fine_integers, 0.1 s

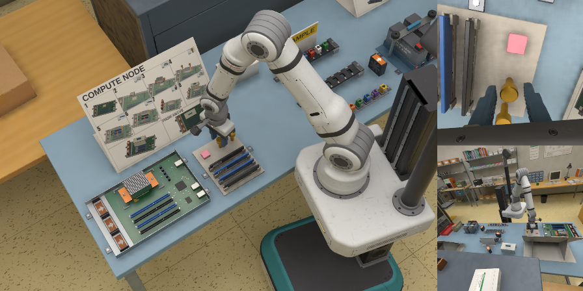R 344 -301 53, -1 0 -100, 49 -87 0, 36. Base. Camera 578 657 1558, -13 -52 -84, -94 33 -6
34376,-30147,5312,30387,7872,-98,3565,0,0,0

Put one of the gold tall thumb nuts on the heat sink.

34376,-30155,5293,30421,7881,26,1765,23,0,-2
